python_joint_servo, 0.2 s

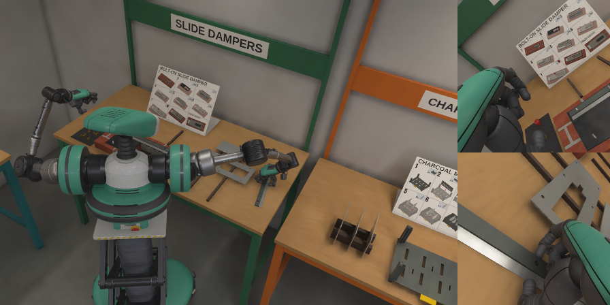R joints -10 105 -41 60 -4 76 44, 271 -636 -3, 0 0 -100, 38 93 0, 19, tips 17 22 107, 17 68 108, 6 45 63, -10 41 57, -22 41 51. L joints 51 50 -2 118 80 -85 -1, 499 220 315, 26 -23 -94, -72 60 -34, 28, tips 16 -17 107, 16 -77 108, 6 -43 74, -10 -40 66, -22 -39 59. Torso joints 213. Base. Camera -1061 -203 1397, 74 -13 -66, -10 -99 8
right.servo_j([-0.171, 1.827, -0.720, 1.041, -0.077, 1.325, 0.776])
right.gripper.move(0.019)
right.move_thumb(0.017, 0.022, 0.107)
right.move_index(0.017, 0.068, 0.108)
right.move_middle(0.006, 0.045, 0.063)
right.move_ring(-0.010, 0.041, 0.057)
right.move_little(-0.022, 0.041, 0.051)
left.servo_j([0.886, 0.873, -0.041, 2.057, 1.388, -1.486, -0.009])
left.gripper.move(0.028)
left.move_thumb(0.016, -0.017, 0.107)
left.move_index(0.016, -0.077, 0.108)
left.move_middle(0.006, -0.043, 0.074)
left.move_ring(-0.010, -0.040, 0.066)
left.move_little(-0.022, -0.039, 0.059)
torso.move(0.213)
base.move(0.000, 0.000, 0.000)

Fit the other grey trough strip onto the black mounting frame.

right.servo_j([-0.158, 1.844, -0.741, 1.052, -0.061, 1.329, 0.773])
right.gripper.move(0.004)
right.move_thumb(0.017, 0.029, 0.104)
right.move_index(0.019, 0.058, 0.104)
right.move_ring(-0.010, 0.043, 0.056)
right.move_little(-0.022, 0.042, 0.051)
left.servo_j([0.883, 0.874, -0.038, 2.058, 1.390, -1.485, -0.010])
left.gripper.move(0.029)
left.move_thumb(0.016, -0.016, 0.106)
left.move_middle(0.007, -0.044, 0.073)
left.move_ring(-0.010, -0.040, 0.065)
left.move_little(-0.021, -0.039, 0.059)
